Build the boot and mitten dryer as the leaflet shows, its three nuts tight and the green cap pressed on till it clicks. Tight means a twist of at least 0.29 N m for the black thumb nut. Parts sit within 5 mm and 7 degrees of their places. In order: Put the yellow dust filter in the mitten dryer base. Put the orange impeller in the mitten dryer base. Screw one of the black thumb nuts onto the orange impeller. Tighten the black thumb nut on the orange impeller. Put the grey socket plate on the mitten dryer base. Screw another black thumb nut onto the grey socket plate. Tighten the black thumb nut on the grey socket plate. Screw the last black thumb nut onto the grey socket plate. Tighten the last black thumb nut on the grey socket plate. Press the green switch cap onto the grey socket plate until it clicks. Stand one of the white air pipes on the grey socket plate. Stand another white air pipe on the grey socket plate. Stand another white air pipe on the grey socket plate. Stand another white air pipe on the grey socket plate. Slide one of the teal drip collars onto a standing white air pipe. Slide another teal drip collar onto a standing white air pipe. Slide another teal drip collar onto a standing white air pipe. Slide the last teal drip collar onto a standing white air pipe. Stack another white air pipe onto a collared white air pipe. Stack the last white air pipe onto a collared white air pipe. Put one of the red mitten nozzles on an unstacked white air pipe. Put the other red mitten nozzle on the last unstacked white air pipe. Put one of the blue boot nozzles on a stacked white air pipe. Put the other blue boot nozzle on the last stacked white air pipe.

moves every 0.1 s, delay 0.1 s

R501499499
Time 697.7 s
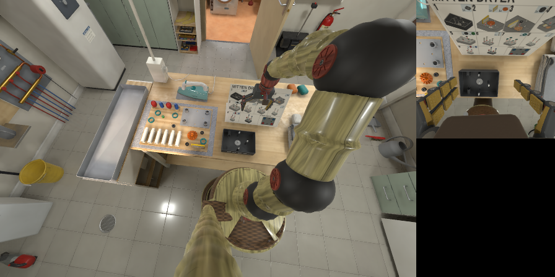C568 R567675371500600500600500494132e553536292

B500503500
B501512500
R499498498 B501525500
B502537500
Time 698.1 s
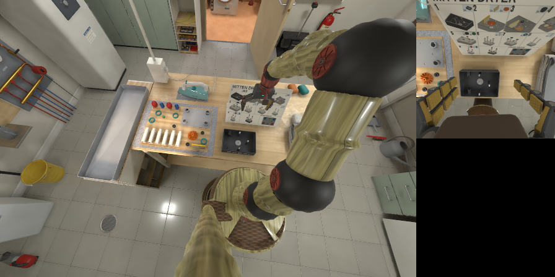C568 R566675371500600500600500494132e550537293

B502547500
B503556500
B503562500
B503564500
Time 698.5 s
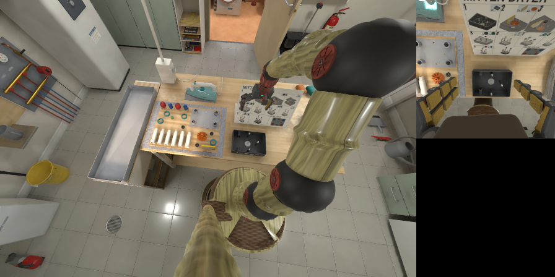C568 R566675371500600500600500494132e552536293

B502563500
B502560500
B502554500
B502546500
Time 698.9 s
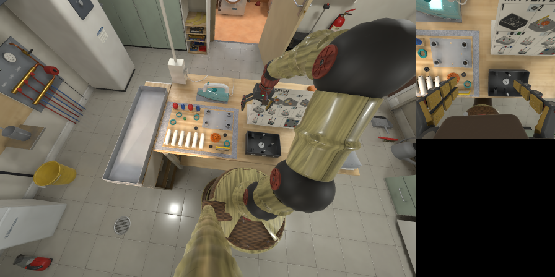C568 R567675371500600500600500494132e557536292

B502535500
B501522500
B500510500
hold
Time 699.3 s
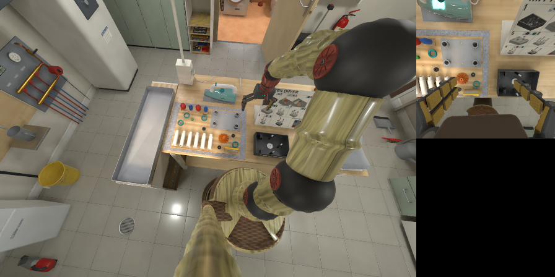C568 R569675371501600500600499494132e556536292

hold
hold
hold
hold
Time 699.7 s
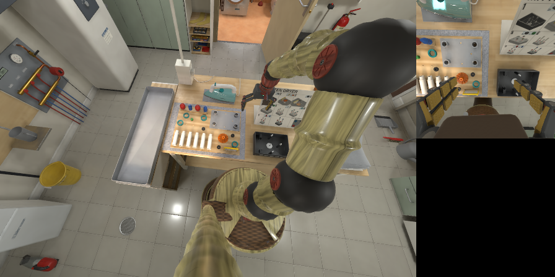C568 R566675371500600500600500494132e552536293

hold
hold
hold
R496503492500503500460
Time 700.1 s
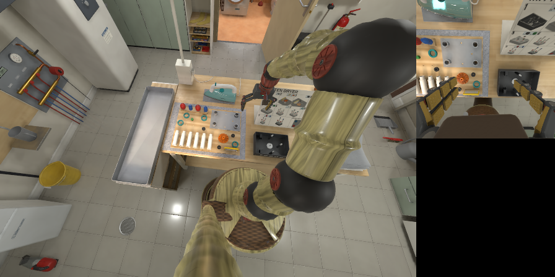C568 R567675371500600500600500494132e553536292

R490508485500507500460
R486511481500512500460
R486510482501517500500
R486511482500519500500
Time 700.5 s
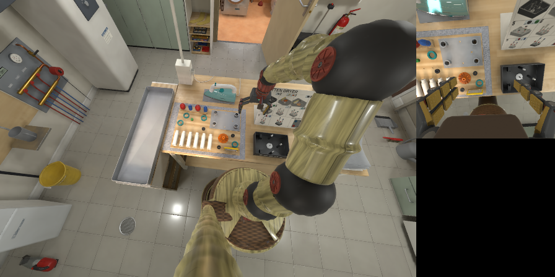C568 R562679365501600500598499478130e551536290

R487511482500520501460
R487510483500520501460
R488511481500520501460
R487511482500520500460
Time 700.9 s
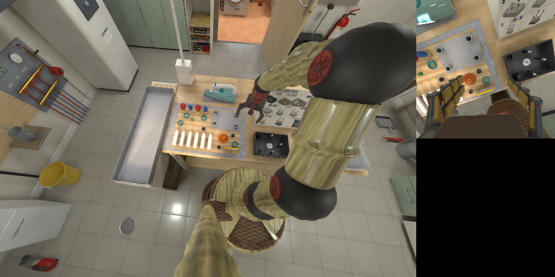C568 R556684358500600500587500451098e549536289

R487510482500520500460
R487510482500520500460
R487511482500520501460
R487511482500520501460
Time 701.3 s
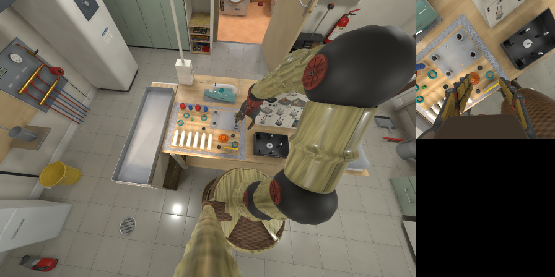C568 R551688353501600500573499431066e548536288

R488511483500520500461
R488511482500520500500
R488512483500521501500
R488512483500521501500
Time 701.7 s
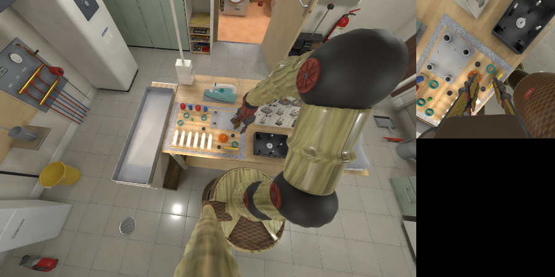C568 R545694345500600500547500412025e545537288

R488513482500520500500
R488512483500520500500
R488512483500520501500
R489514483500521501500
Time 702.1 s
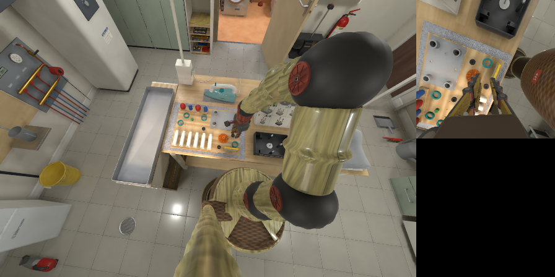C568 R541699340501600500524500403023e543538289

R489515484501520500500
R489516485501519500500
R490518485500517501500
R493519488500512501500
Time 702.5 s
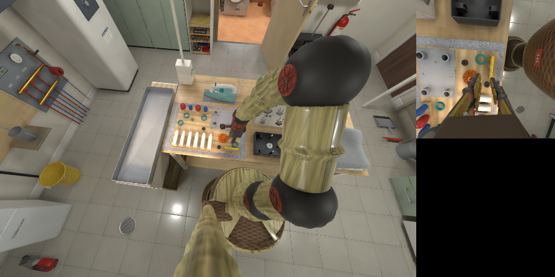C568 R536706334501600500496500400023e540540291

R496519492500506500500
R498513496
R500506497
R501500499
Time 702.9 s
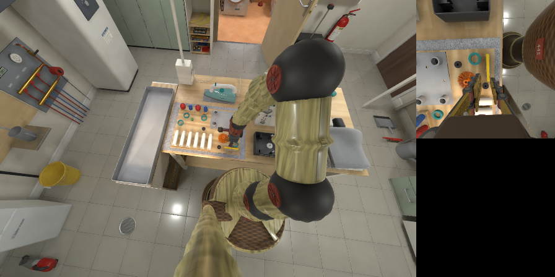C568 R534713331501600500488500401023e538545297

hold
hold
hold
hold
R501498499
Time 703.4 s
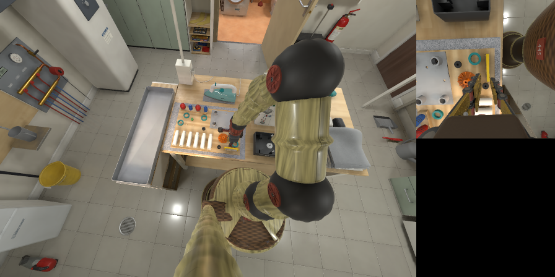C568 R534713331500600500488500401023e538545297

hold
hold
R502498498
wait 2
R506507496
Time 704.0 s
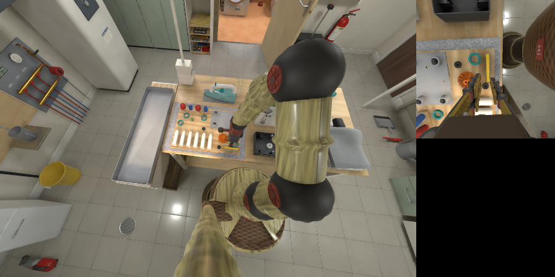C568 R534713331500600500488500401023e539545297

R512516493500501501500
R515527491
R513532493
R508531495501501500500
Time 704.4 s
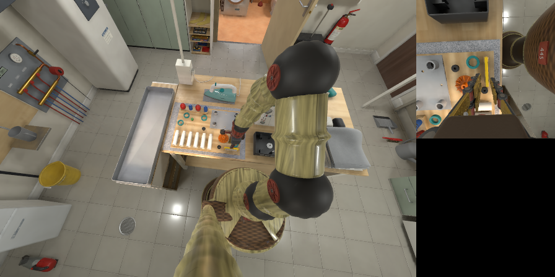C568 R538721329499600500487500401023e541552305

R503526497
R501521499
R501518498
R501511498
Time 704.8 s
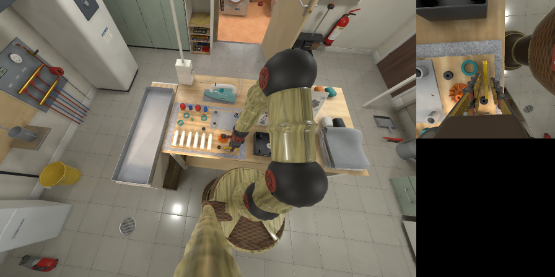C568 R539732328500600500487500401023e541560311

hold
hold
R501498499500500500477
hold
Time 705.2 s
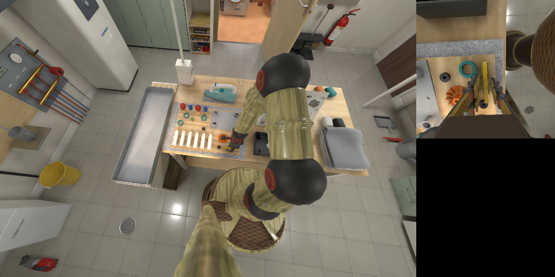C568 R539734328500600500487500401023e541561312

hold
hold
hold
hold
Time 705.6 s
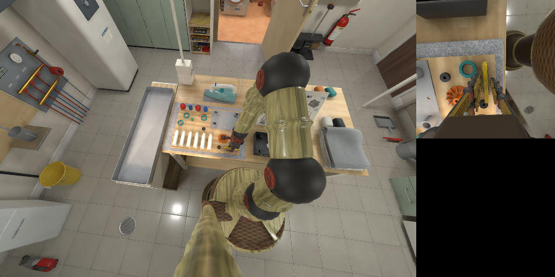C568 R539734328500600500487500401018e541561312

hold
hold
hold
hold
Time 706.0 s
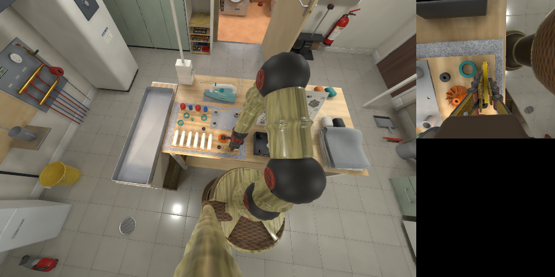C568 R539734328500600500487500401009e541561312

hold
hold
R501489499
R502480499500499500500
R507475500500496500500
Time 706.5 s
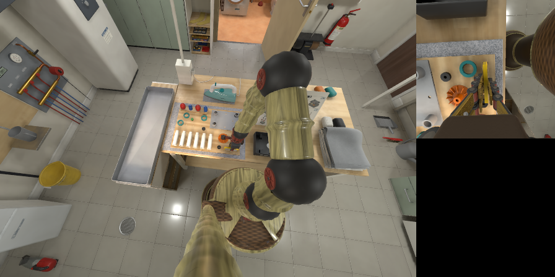C568 R539730328500600500487500401009e541558310

R513476501500493500500
R519481502500487500500
R523486504500483500500
R524491503499481499500
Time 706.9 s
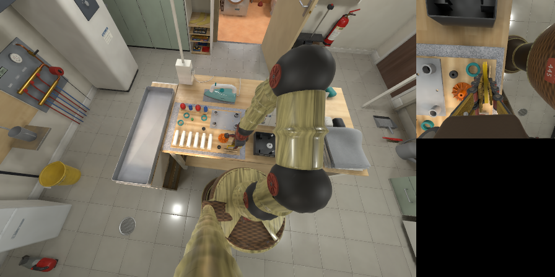C568 R546723330499600501503501400009e546552305

R525491504500480499500
R525492504500480499500
R525493504500480500500
R525495503500480499500
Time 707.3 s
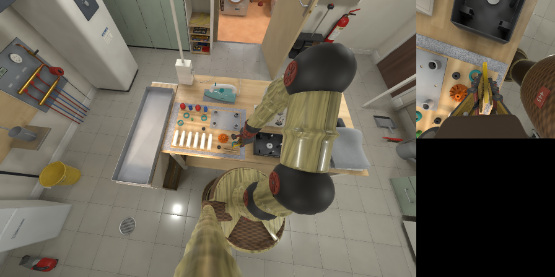C568 R555720331500600500531500405009e552550303

R526495503500480499500
R526495504500480499500
R525495504500480500500
R525496504500480499500
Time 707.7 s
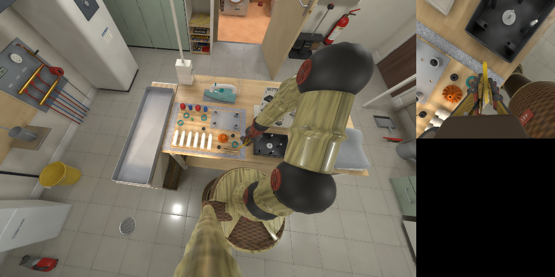C568 R564719333500600500553500415009e557550302

R525497503500480499500
R525497504500479499500
R525497504500480499500
R525497504500480499500
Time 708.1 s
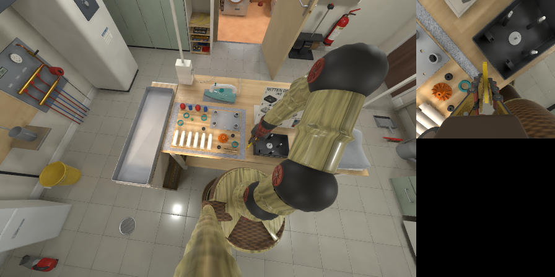C568 R575718335500600500577500436009e564550302

R525498503500480500500
R525498504500480500500
R525499504500480499500
R525500503500480499500
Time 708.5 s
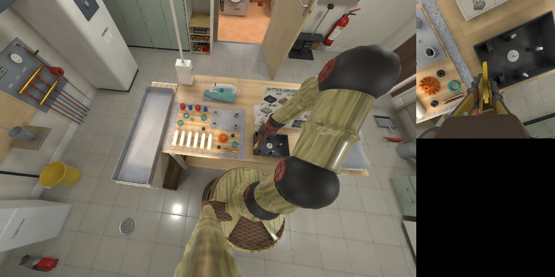C568 R584718337500600500590500457009e568551302

R524502504500480499500
R524505504500483499500
R521508503500486499500
R515511502500492499500
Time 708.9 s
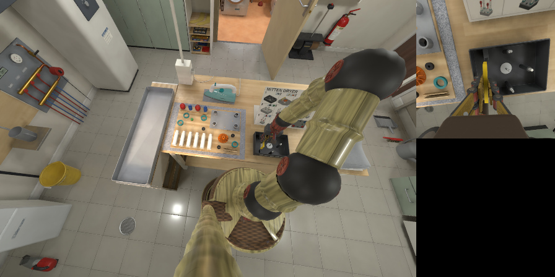C568 R594720339500600500598500481009e574553303

R508514501500496499500
R503511500
R500505499
R499500499
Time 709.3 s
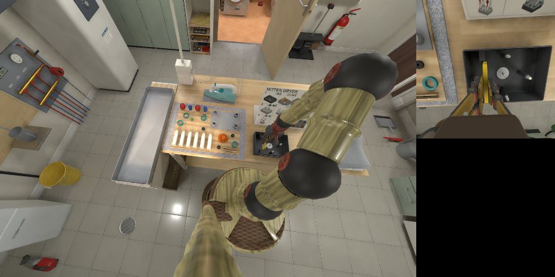C568 R597725339501600500599499487009e578558306

hold
hold
hold
hold
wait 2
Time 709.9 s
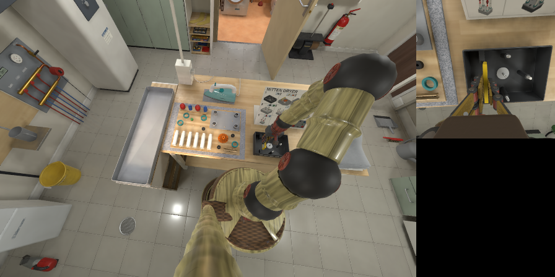C568 R597725339501600500599499487009e578558307

R498498499
hold
hold
hold
R496502499
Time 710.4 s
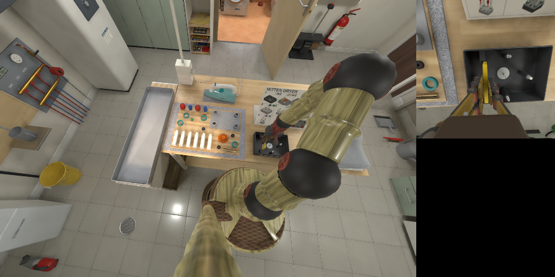C568 R597725339501600500599499487009e578558307

R492506499500499500500
R493509499500499499500
R497508500
R499505499
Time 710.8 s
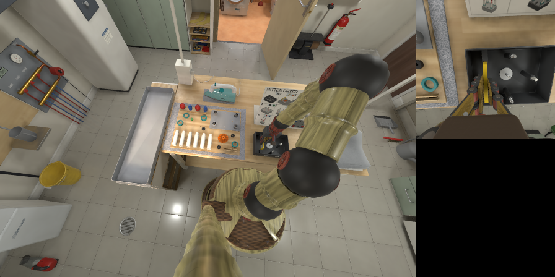C568 R595728339502600499599498488009e578560309

hold
hold
hold
R499500498
hold
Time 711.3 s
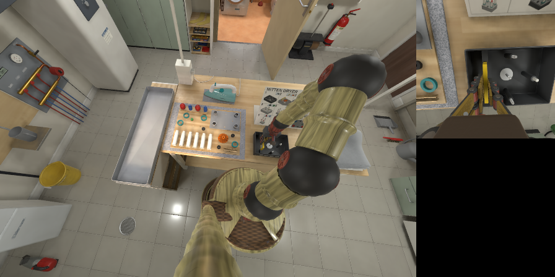C568 R595729339502600499599498488009e577560309

R500499498
R501500498
R501500499
R500500500
R499499500
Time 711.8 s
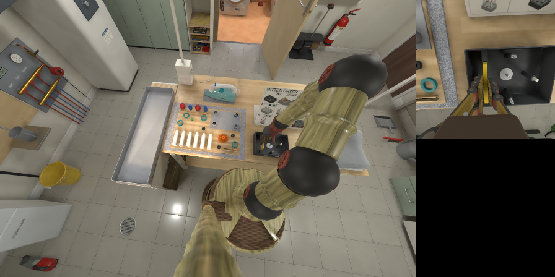C568 R595729339502600499599498487009e578560309

R498499500
hold
R498499499
R498499498
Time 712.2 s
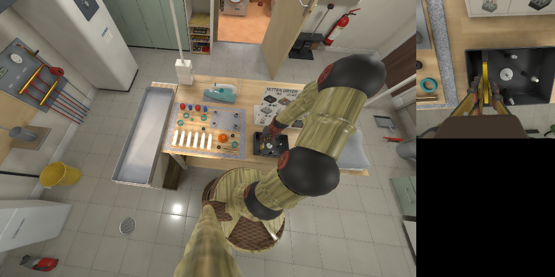C568 R595729340502600499599498488009e577560309

R498499497
hold
R499500496
R500500497
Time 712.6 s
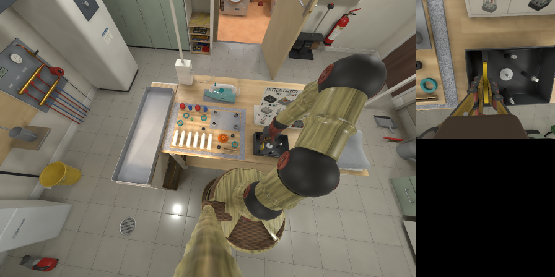C568 R595728339502600500599498488009e577560309

hold
R501500499
hold
R500500499
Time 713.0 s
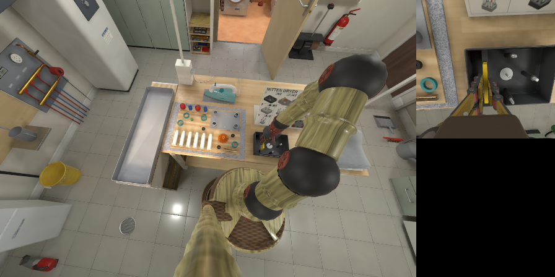C568 R595729339502600499599498487009e578560309

R499501499
R499502499
R499503499
R499503499
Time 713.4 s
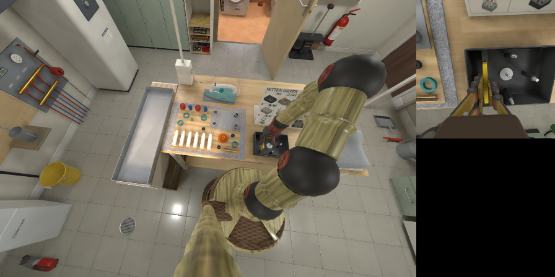C568 R595729340502600499599498488009e578561310

hold
hold
hold
R499499498
R499497498
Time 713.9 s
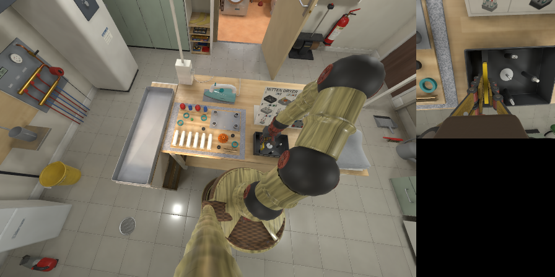C568 R595729340502600499599498488009e578561310

R500497498
R501498498
R501498500
R500498501
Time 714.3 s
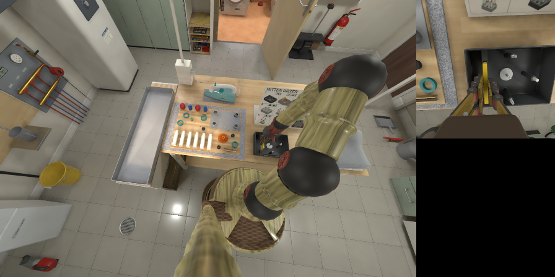C568 R595729339502600500599498488009e578560309

R499498502
R498498500
R497498499
R497498498
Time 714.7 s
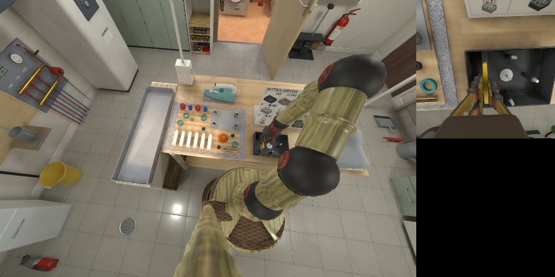C568 R595729340502600500599498488009e577560309

R497499497
R497499496
R498499495
R499499496
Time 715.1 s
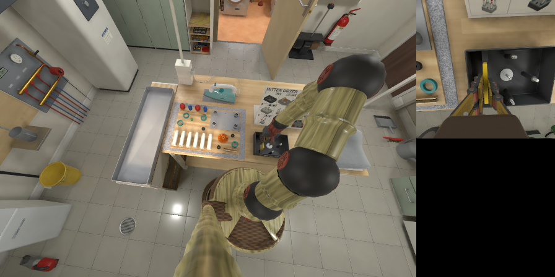C568 R594729339503600500599497487009e577560309

R500499497
R501499499
R502498500
R501498501
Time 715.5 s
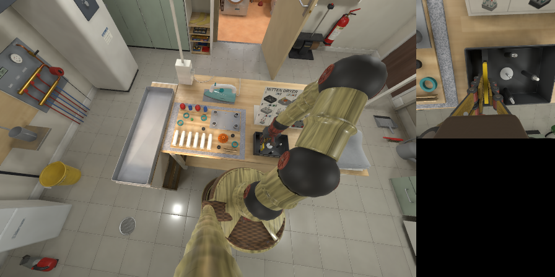C568 R595729339502600500599498488009e578560309

R500499501
R498500500
R498501499
R498502499
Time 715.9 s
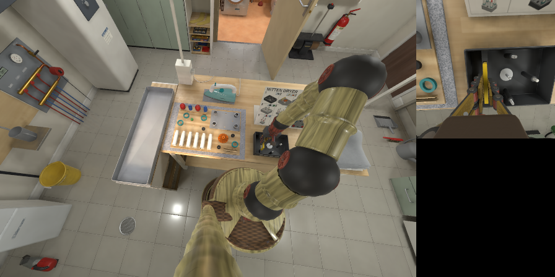C568 R595729339502600500599498488009e577561309

hold
hold
R499492498
R499484498
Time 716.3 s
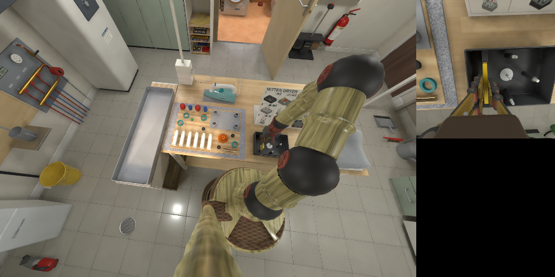C568 R595729340502600499599498488009e578561310

R499483499
R499489498
R499497499
hold
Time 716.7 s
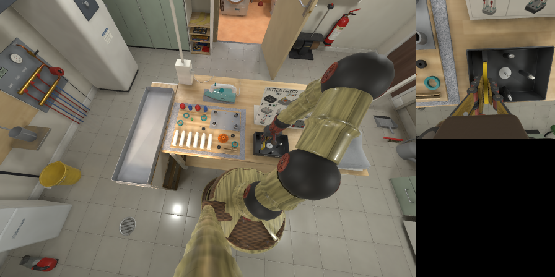C568 R595724339502600500599498488009e576557307

R500501499
R500500499
hold
hold
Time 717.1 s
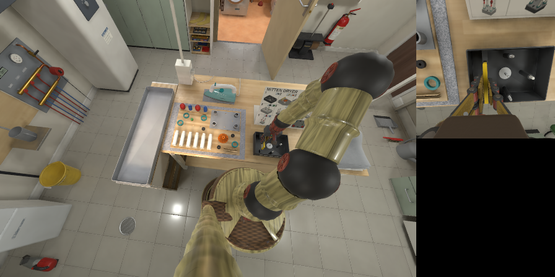C568 R595725339502600500599498488009e576558307

hold
R500503500
R500508500
R500511500
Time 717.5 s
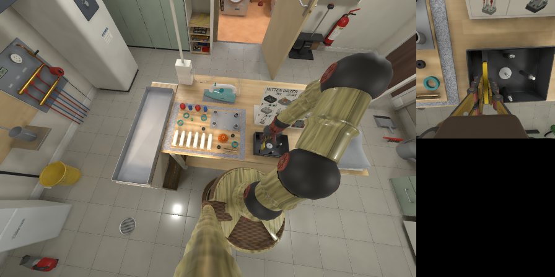C568 R595726339502600500599498488009e577558307

R500508500
R500504499
hold
hold
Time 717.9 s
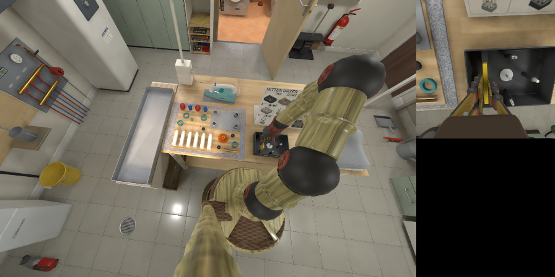C568 R595729340502600499599498487009e578561309

R499508498
R499516498
R499520498
R499517496
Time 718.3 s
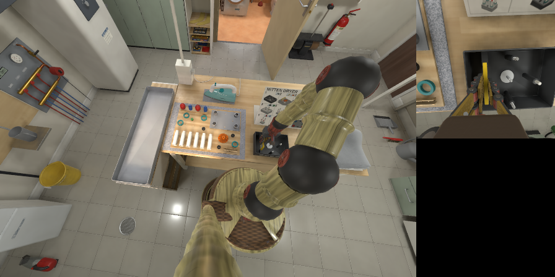C568 R595732340502600499599498488010e579564312

R499514496
hold
R499512496500500500500
hold
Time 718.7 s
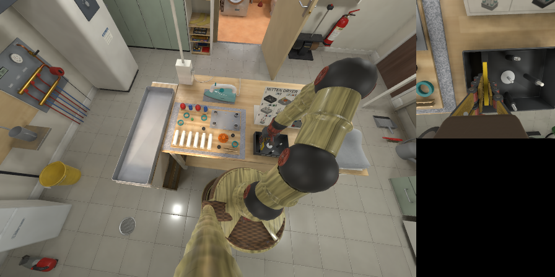C568 R596733341502600500599498488009e580565313

hold
hold
R499501496
R499492496
R499481496
